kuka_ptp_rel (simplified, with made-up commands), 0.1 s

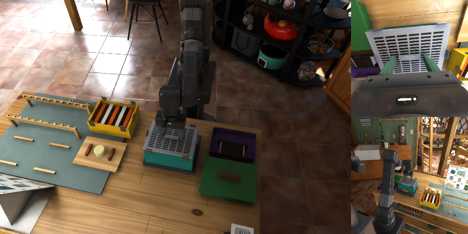R joints -9 34 81 0 66 8, 571 13 1034, 0 0 -100, 0 -100 0, 74. Torso joints 489. Base. Camera 1162 173 1893, -62 -15 -77, -22 98 -1

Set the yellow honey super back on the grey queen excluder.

PTP_REL {A1 0.94, A2 -1.09, A3 0.54, A4 0.00, A5 0.56, A6 -0.94}
